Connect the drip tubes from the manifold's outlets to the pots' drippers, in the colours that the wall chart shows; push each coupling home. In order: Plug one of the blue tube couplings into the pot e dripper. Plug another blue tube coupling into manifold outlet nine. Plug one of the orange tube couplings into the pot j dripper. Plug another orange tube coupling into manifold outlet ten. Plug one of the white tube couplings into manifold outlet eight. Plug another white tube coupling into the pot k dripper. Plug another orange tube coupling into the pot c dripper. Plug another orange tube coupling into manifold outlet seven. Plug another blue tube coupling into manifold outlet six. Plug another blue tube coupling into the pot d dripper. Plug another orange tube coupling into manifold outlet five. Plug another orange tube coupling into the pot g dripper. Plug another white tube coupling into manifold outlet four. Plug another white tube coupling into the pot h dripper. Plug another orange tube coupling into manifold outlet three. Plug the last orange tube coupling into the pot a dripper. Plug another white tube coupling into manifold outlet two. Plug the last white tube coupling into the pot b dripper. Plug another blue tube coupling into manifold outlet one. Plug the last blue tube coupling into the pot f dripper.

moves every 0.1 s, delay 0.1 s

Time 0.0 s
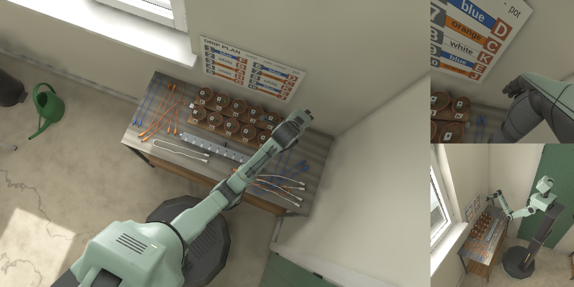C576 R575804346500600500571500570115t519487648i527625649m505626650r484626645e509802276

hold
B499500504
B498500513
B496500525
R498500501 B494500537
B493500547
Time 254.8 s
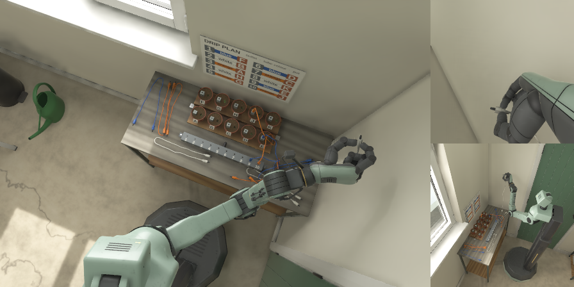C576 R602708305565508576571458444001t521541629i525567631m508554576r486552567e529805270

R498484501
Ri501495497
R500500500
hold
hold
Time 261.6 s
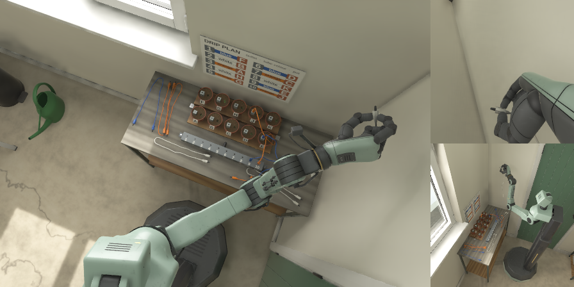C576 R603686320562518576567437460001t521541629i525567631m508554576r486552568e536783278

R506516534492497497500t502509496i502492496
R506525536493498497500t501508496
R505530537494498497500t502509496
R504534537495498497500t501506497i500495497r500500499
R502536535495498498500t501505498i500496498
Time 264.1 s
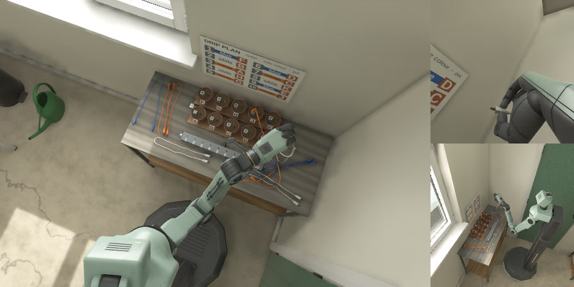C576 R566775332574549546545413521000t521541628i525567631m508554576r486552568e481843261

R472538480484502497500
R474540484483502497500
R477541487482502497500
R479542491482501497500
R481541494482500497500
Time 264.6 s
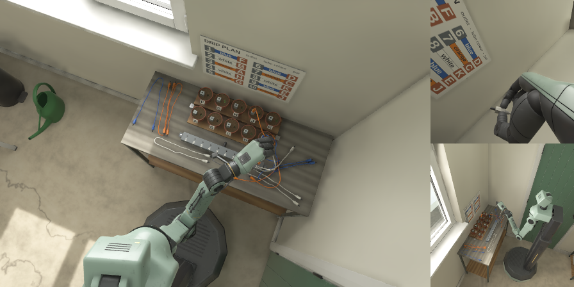C576 R552797322579555526540421546000t521541628i525567631m508554576r486552568e463851245

R483541496482500498500
R484540499482500498500
R485540501482500497500i502492496
R487540503482499497500i502491495
R488539505482499497500
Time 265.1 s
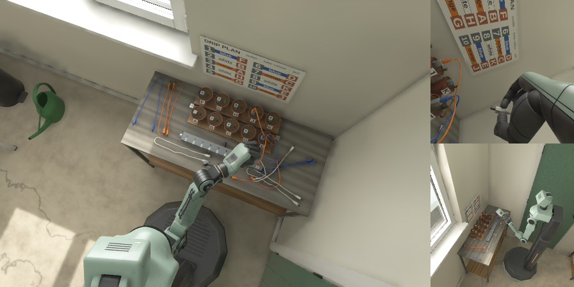C576 R543822320583555505535441573000t521541628i525567631m508554576r486552568e451853230

R489539507482499497500
R489538508483499497500t501509496i501492496
R490538509483499498500t501510495i501491495
R491538510482498497500
R492537510482498497500
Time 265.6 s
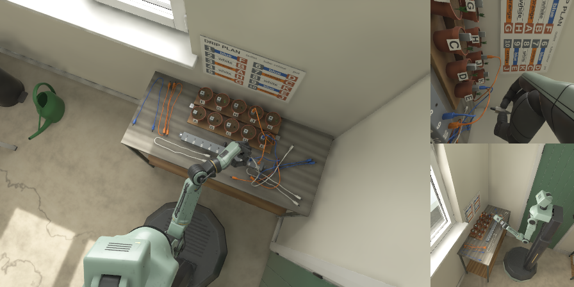C576 R537841323586550490531464588000t521541628i525567631m508554576r486552568e450852227

R493536509484499497500t501507497i501494497r500500499
R495532509486499498500t502508496i502493496
R496527507487499498500t501505498i501495498
R497520505490499499500t501506497i501494497
R498513504494499499500t501505498i500496498
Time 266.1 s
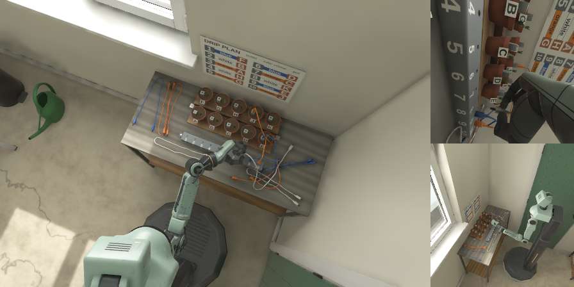C576 R534858327589540479528489595001t521541629i525567631m508554576r486552567e451853229

R499506502497499500500i501495497
Rr500500501
R500500500
Ri501496498
hold
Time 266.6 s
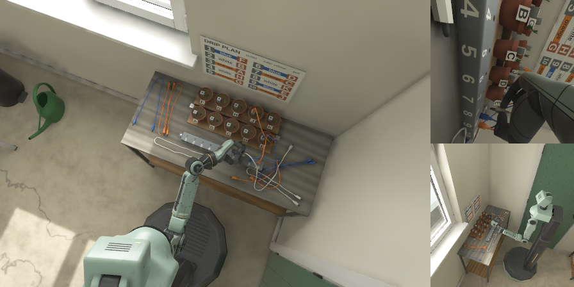C576 R534860328590539478527493596001t521541629i525567631m508554576r486552568e452853230

hold
hold
hold
hold
hold
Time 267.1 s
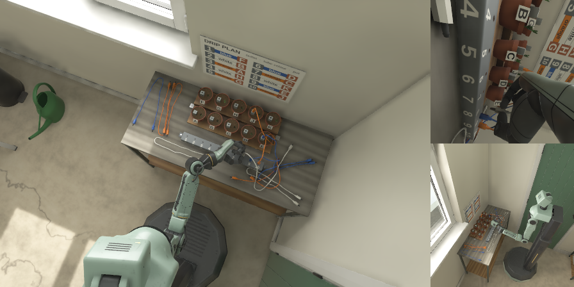C576 R534860328590539478527493596001t521541629i525567631m508554576r486552568e452853230

hold
hold
hold
hold
R500505500501502497500
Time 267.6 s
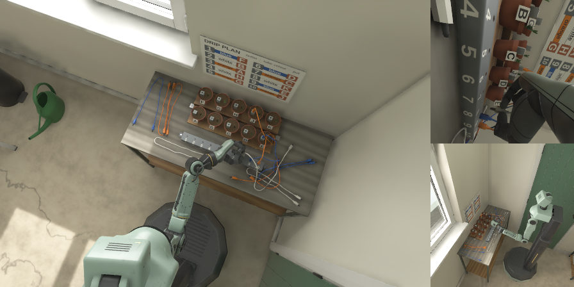C576 R534860328590539478527493596001t521541629i525567631m508554576r486552568e452853230

R500509500502502495500
R499511500502501496500
R499511500501501498500
R500509500
R500507500
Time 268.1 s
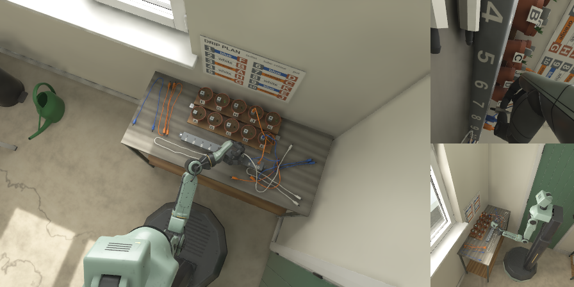C576 R534865328591534476529489595001t521541629i525567631m508554576r486552568e451853229

hold
R500501500
hold
hold
hold
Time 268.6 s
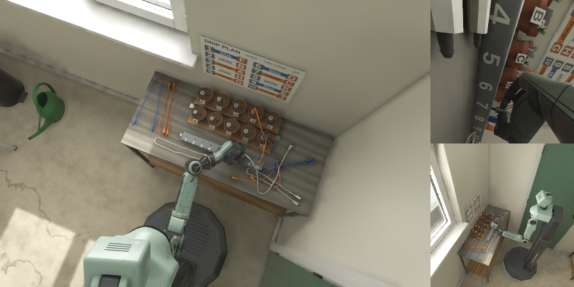C576 R534866328591534476529489595000t521541628i525567631m508554576r486552568e451853229

Rt502506497i501494497
Rt502505498i500495498
hold
Rt501506498i500494497
hold
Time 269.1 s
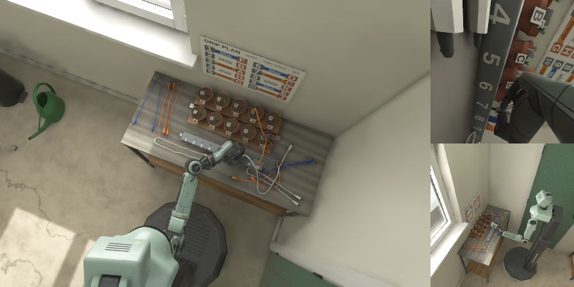C576 R534866328591534476529489595000t521541628i525567631m508554576r486552568e451853229

Rt501505498i501495497
Rt502507497i502493496m500500501
Rt502511495i502489494r500499501
Rt502513494i502488493
Rr500500499
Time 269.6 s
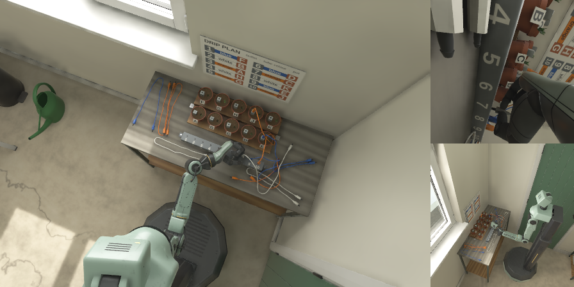C576 R534866328591534476529489595000t521541628i525567631m508554577r486551568e451853229

R501501500t503515493i503486492m500500499r500501499
R501503500t503518491i503484490
R500506500t504520489i504481488
R500509499t504522488i504479486
R501512498t505524486i504477484
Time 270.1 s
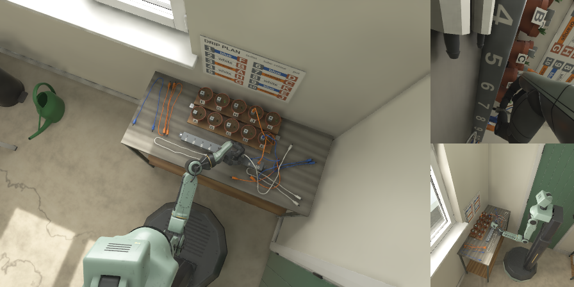C576 R534868328591534477529489595000t521542628i525567631m508554576r486552567e451853229

R501514498500500500500t505525485i505476482
R501515498
R501513498
hold
hold
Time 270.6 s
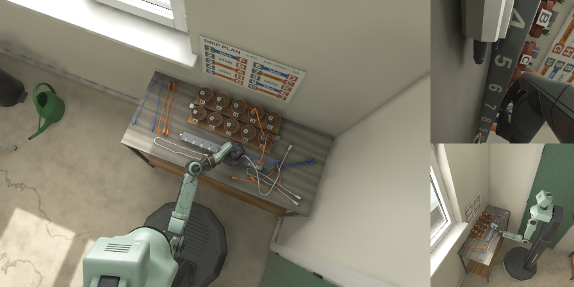C576 R534870328591534477528488595000t519543628i524567632m508554576r486552567e451852228

hold
hold
hold
hold
hold
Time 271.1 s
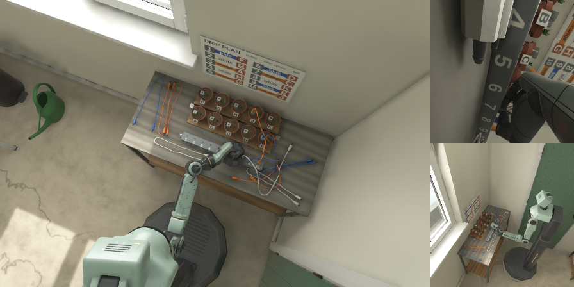C576 R534870327591534477528488595000t519543628i524567632m508554576r486552567e451853228

hold
R501506500
R501503502t505519490i504481487
Rt501507497i501493496
Rt500500499i500501500
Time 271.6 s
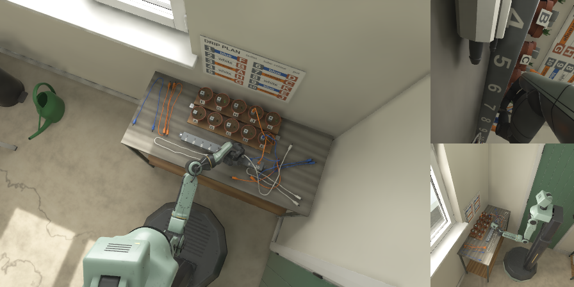C576 R534869328591534477529489595000t519543628i525567632m508554576r486552567e451853229

R501503501t500499500
Ri500501500
Rt501499500i500501500
Rt501497500i500504500
Rt502493501i499509499m500499504r500498503
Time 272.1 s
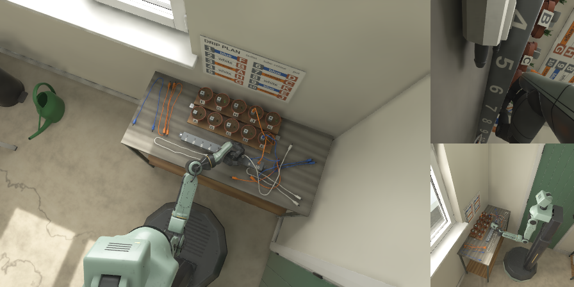C576 R534870328591534477529489595002t518540628i524569632m508554576r486552567e451853229

Rt503492501m500499507r500497507
Rt502496500i499504499m500500507r500497508
R499499500t502499500i500502500m500500507r500498507
R496497501t501500500i500502500m500500506r500500505
R492495502m500499505r500500504
